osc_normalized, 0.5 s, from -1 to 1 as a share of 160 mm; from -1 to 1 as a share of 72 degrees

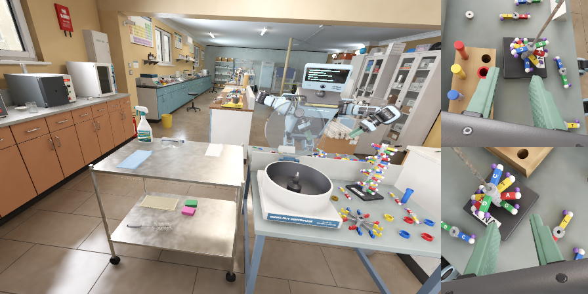R 472 -129 167, 39 47 -79, 77 -64 -1, 36. L 572 91 251, -13 -66 -74, -98 18 1, 36. Base. Camera 1830 -689 618, -91 -7 -40, -11 99 6

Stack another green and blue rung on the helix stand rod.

[0.026, -0.368, 0.090, -0.047, 0.031, 0.227, 0.35, 0.000, 0.000, 0.000, 0.000, 0.000, 0.000, 0.35, 0.000, 0.000, 0.000]
